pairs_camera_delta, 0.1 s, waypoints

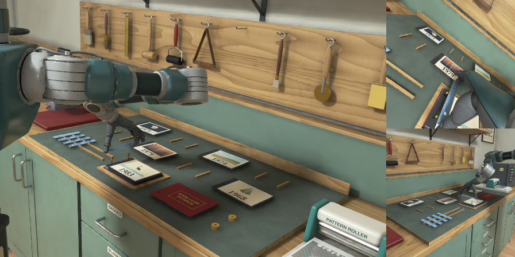R -253 58 1432, -9 91 39, 66 -24 71, 96, tips 13 -13 123, 24 127 113, 4 115 125, -15 127 113, -28 77 109. Base. Camera 612, 6 -95 -31

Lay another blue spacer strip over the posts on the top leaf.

position x=+3 y=+5 z=-1 rotation rx=-0.2 ry=+0.1 rz=-0.1 thumb thumb_x=+0 thumb_y=+2 thumb_z=+1 index index_x=+0 index_y=+0 index_z=+0 middle middle_x=-1 middle_y=-1 middle_z=+0 ring ring_x=+0 ring_y=+0 ring_z=+0 little little_x=-1 little_y=+1 little_z=+0 | base forward=+0 left=+1 turn_left=+0.0
